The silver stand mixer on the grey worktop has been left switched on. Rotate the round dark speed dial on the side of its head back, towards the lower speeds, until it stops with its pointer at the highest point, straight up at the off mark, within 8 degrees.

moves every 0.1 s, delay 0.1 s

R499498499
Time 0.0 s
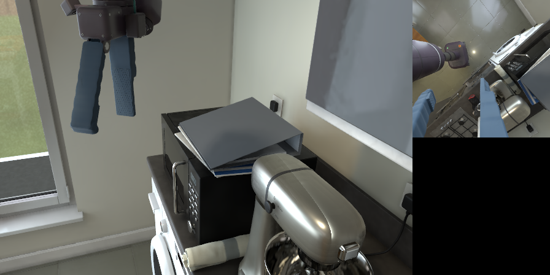C526 R464557396500600499525501597116e442470344

hold
hold
R499499499
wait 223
R499500499
R499504499e500506501
R499509499e500512501
R499514498e500517501
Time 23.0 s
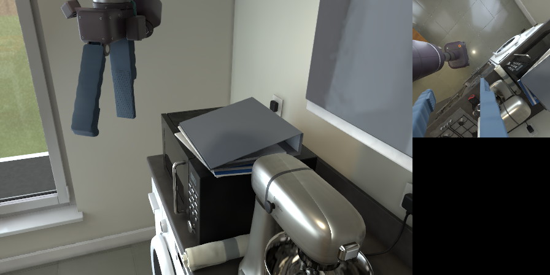C526 R464559396500600499525501597116e442471344

R499518498e500520501
R499521499e501522501
R499524499e501522501
R499522499e500521501
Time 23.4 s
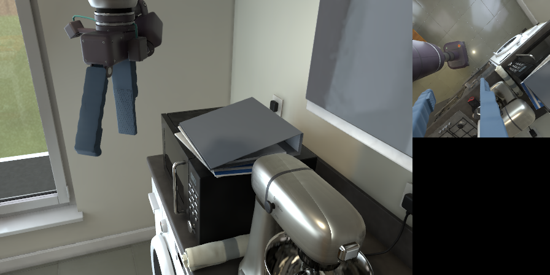C526 R464570396500600499525501597116e442482344

R499518498e500520501
R499518498e500521501
R499519499e500522501
R499520499e501522501
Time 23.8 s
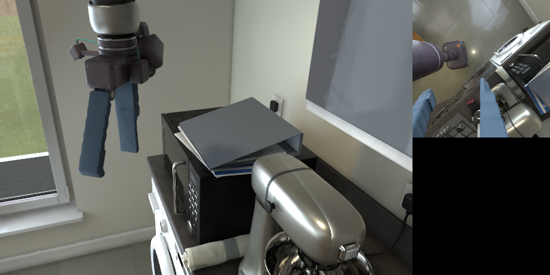C526 R464579396500600499525501597116e442490344

R499520499e501522501
R499519499e500521501
R499519499e500521501
R499519499e500521501
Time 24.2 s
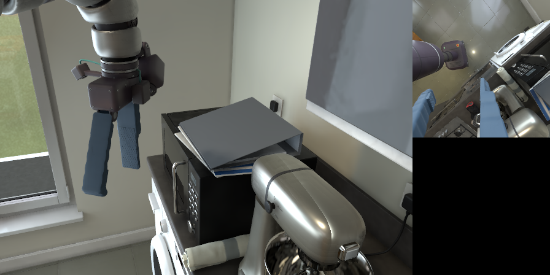C526 R464588396500600499525501597116e442500344

R499517498e500520501
R499518498e500521501
R499520499e500522501
R499521499e500522501
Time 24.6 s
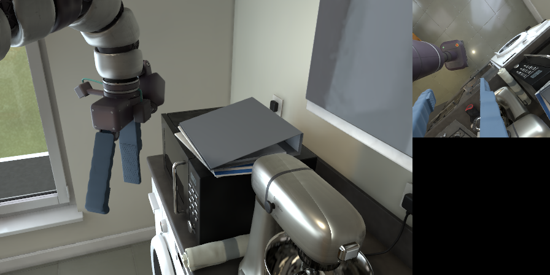C526 R464597396500600499525501597116e442509344

R499520499e500522501
R499519499e500522501
R499519499e500522501
R500519499e501521501
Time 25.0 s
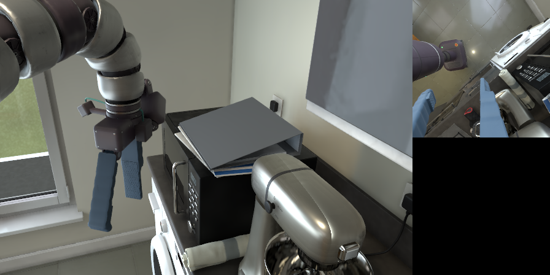C526 R464605396500600499525501597116e442516344

R500519499e501521501
R499518499e500521501
R499518499e500521501
R499519499e500521501
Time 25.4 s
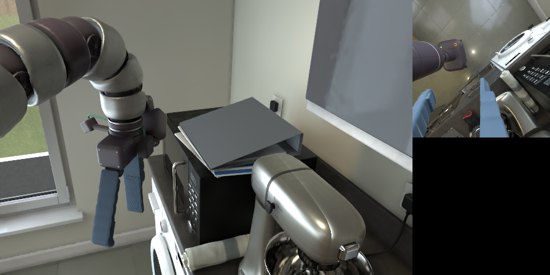C526 R464614396500600499525501597116e442525344

R499517499e500520501
R499514499e500519501
R499509499e500515501
hold
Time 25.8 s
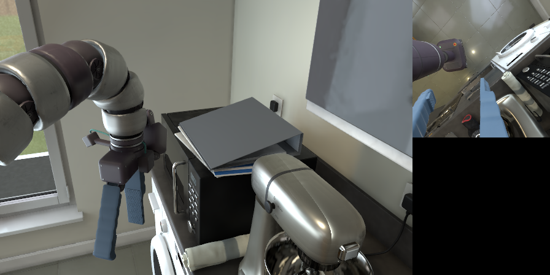C526 R464621396500600499525501597116e442533344

hold
R500499500
hold
hold
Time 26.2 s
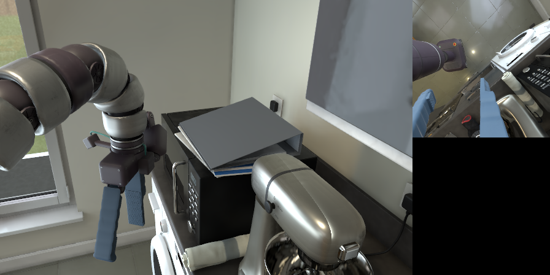C526 R464622396500600499525501597116e442535344

hold
R501498497501500498492
R504496496502500496484
R508493494503501493500
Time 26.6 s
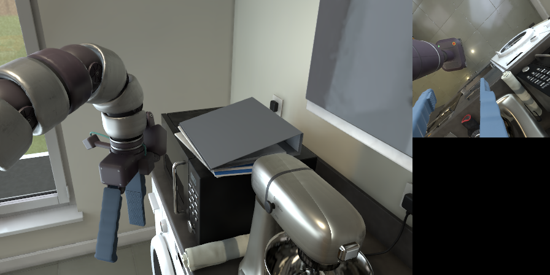C526 R465621395503600501525498597101e440534342

R512492492504501490491
R515490491506501486500
R519488491507501484492
R522488491507501483500
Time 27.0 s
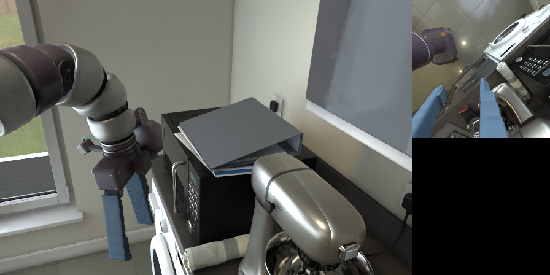C526 R472618392522597508525486596084e431530334

R524487493507501483492
R524489495507501483500
R525489495507501482492
R525489496508501482500
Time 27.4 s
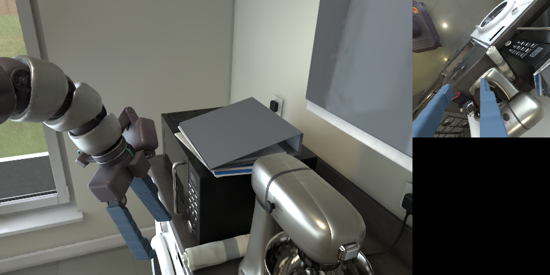C526 R483614390546587518520470593069e420530327

R525490497508501482492
R525490498508501482500
R525491500507501482492
R525492500507502482500
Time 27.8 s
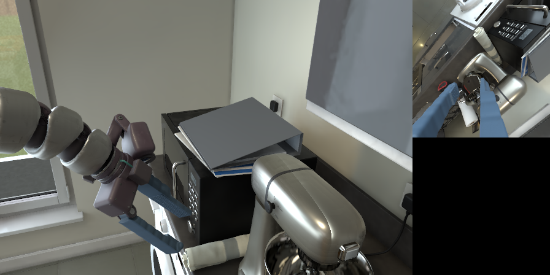C526 R495610389567570525512456589053e407536326

R525491502508501482492
R525492501508501482500
R523493502508501484500
R514495501505501490500
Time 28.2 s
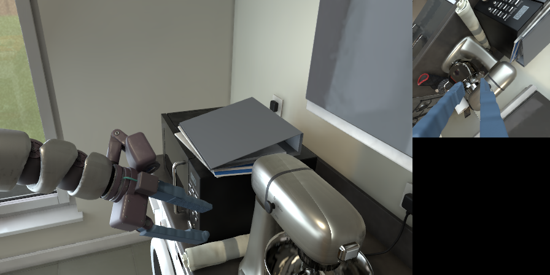C526 R506607390583548530501445583045e397550333

R504497500502500496500e498507503
Re502498498
hold
Re503496499
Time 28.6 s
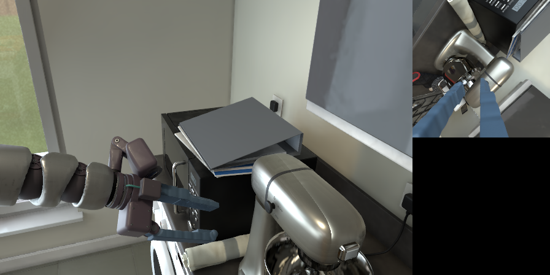C526 R507607390584544531499443582045e396551334

R499499499
Re504495498
R499499499
Re506495498
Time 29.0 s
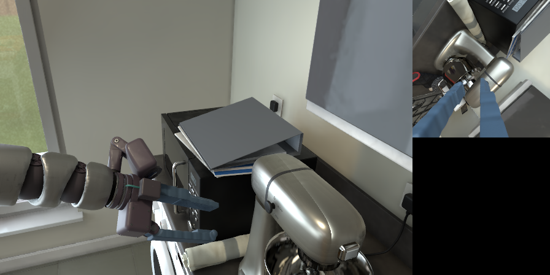C526 R507607391584544531499443582045e398549333

hold
Re506494497
hold
Re506495498
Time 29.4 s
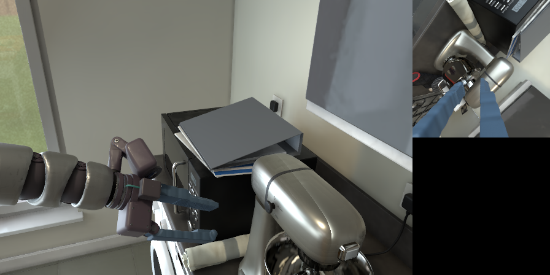C526 R507607391584544531499443582045e400547332

R499499498
Re507495497
hold
Re509494497
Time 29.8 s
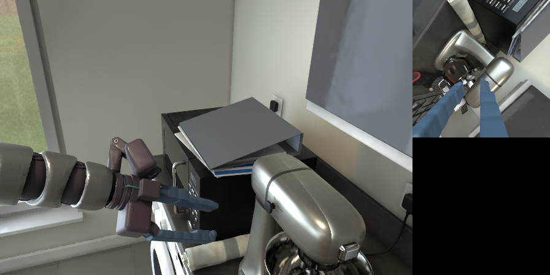C526 R507607390584544531499443582045e402546331

hold
Re511493496
R500499498
R500499498e512494495
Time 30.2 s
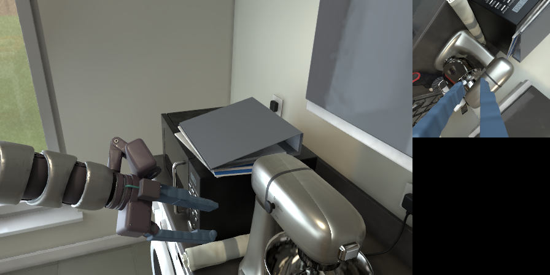C526 R507607390584544531499443582045e406543329

R499499499499500500500e515493494
Re515493494
R500498498500501500500e514495495
Re514496495
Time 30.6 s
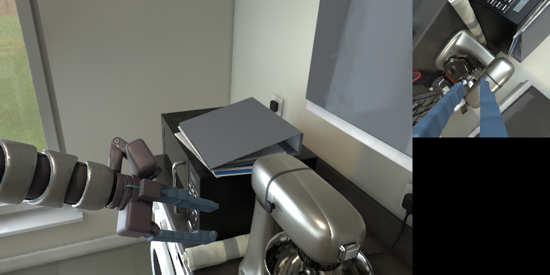C526 R507607391584544531499444583045e412540326

Re516496494
Re518496493
Re518498493
Re519499493
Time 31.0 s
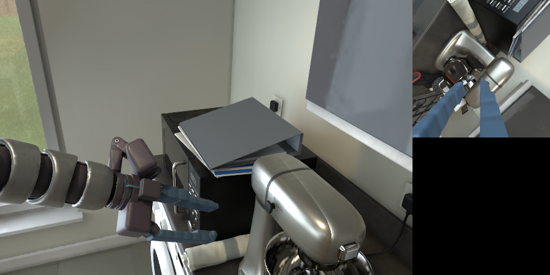C526 R507607390584544531499443583045e420539323

Re520500493
Re520501494
Re520502494
Re521504494
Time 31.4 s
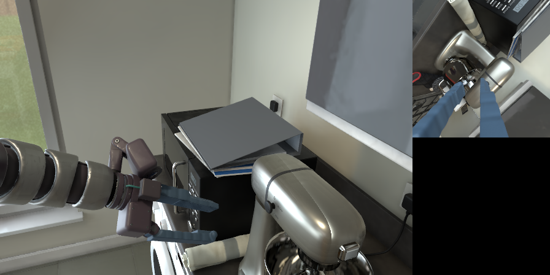C526 R507607391584544531499443582045e429539320

Re521506494
Re521507494
Re521508495
Re520510495
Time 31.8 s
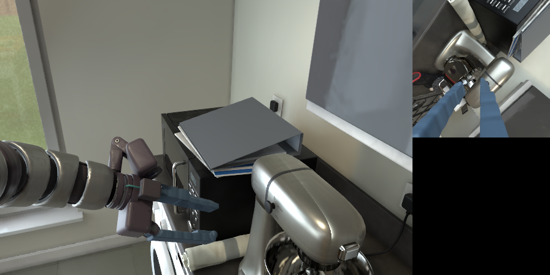C526 R507607391584544531499443582045e438542317

Re519512496
Re518512496
Re517513497
R499498499e516514497
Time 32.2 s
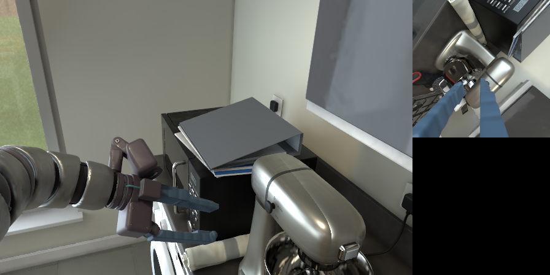C526 R507607391584544531499443582045e445545315

R504497499501501497500e512514500
R513495501504501490500e504512506
R522493502506502485500e500512513
R523494503506502484500
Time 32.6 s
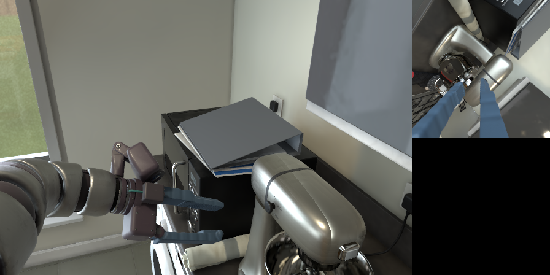C526 R511606391588535532494441580045e450551315

R519496503506501486500
R516494503505500488500
R512496502504500491500
R507497501503501494500
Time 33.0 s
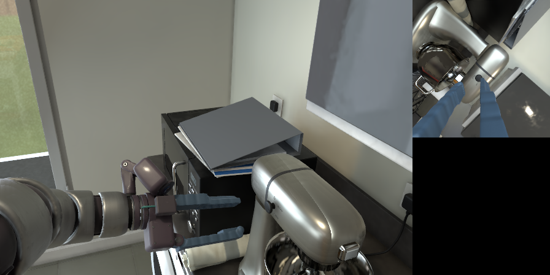C526 R520604393594512533482436575045e450558323

R503497500502501497500
hold
R500498499500500499500
hold
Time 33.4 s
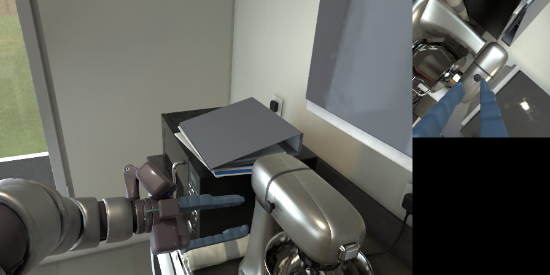C526 R521604394594508533480436574045e451559325

hold
hold
hold
R498498498
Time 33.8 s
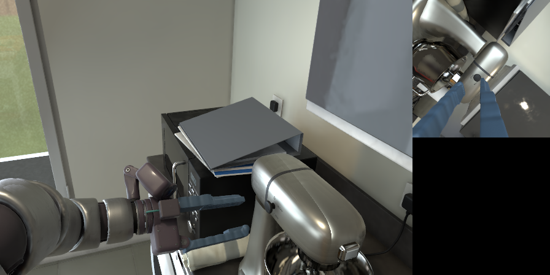C526 R522604394594508533480436574045e451559325

R498497497
hold
hold
hold
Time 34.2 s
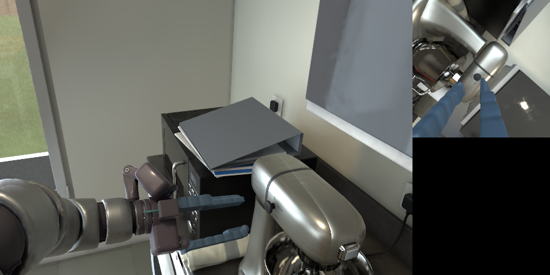C526 R521603393594508533480436574045e450559324

hold
hold
hold
hold
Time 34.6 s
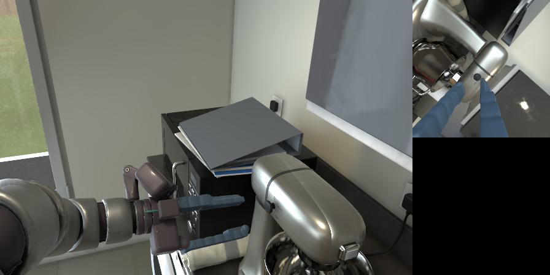C526 R521603393594508533480436574045e450559324

hold
hold
hold
hold
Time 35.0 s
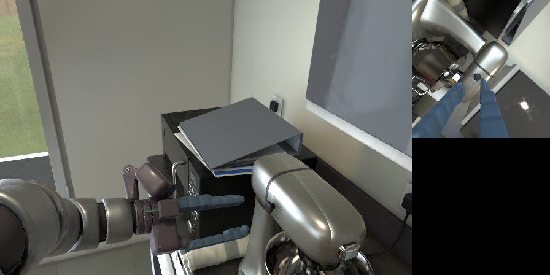C526 R521603393594508533480436574045e450559324

hold
hold
hold
hold
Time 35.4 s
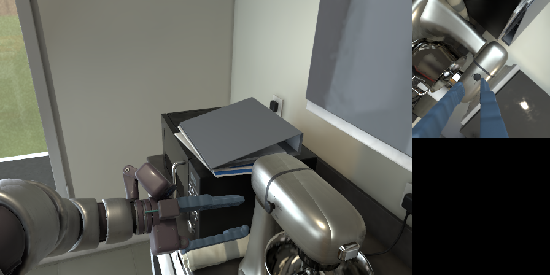C526 R521603393594508533480436574045e450559324

hold
hold
hold
hold
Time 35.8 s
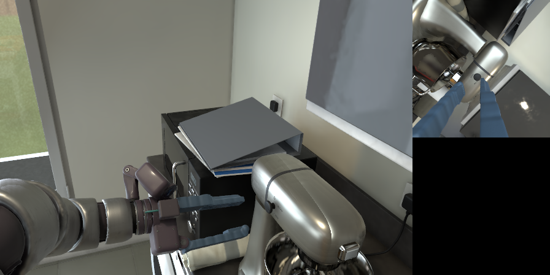C526 R521603393594508533480436574045e450559324

hold
hold
hold
hold
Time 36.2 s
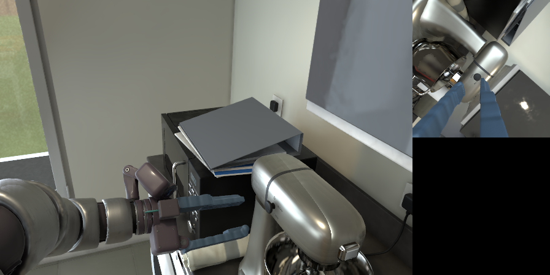C526 R521603393594508533480436574045e450559324

hold
hold
hold
hold
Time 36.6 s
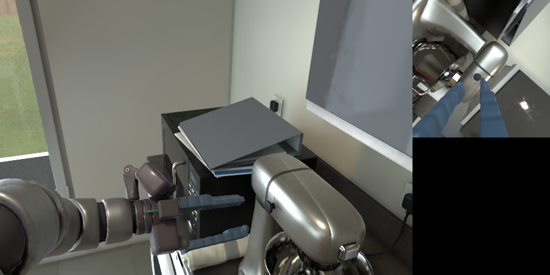C526 R521603393594508533480436574045e450559324

hold
hold
hold
hold
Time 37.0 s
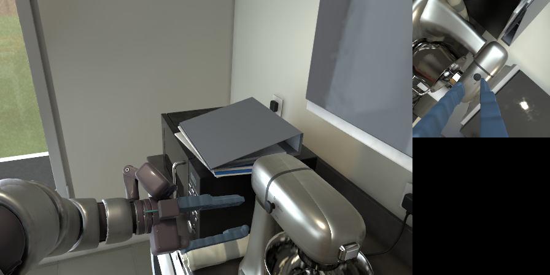C526 R521603393594508533480436574045e450559324

hold
hold
hold
hold
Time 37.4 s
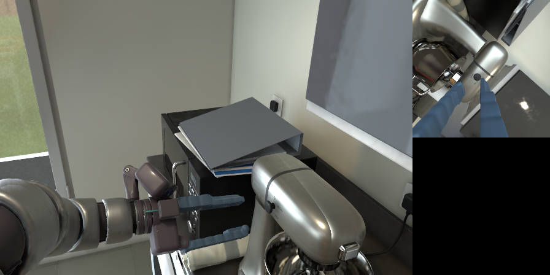C526 R521603393594508533480436574045e450559324

hold
hold
hold
hold
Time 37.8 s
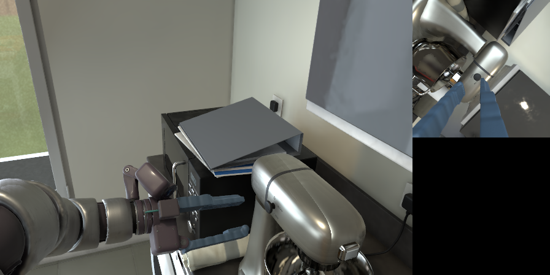C526 R521603393594508533480436574045e450559324

hold
hold
hold
hold
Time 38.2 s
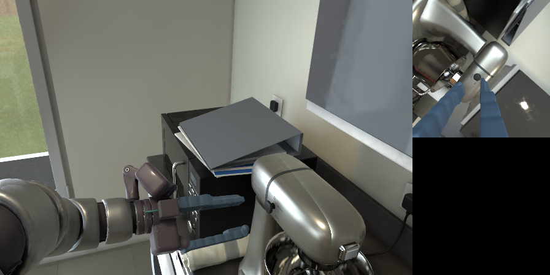C526 R521603393594508533480436574045e450559324

hold
hold
hold
hold
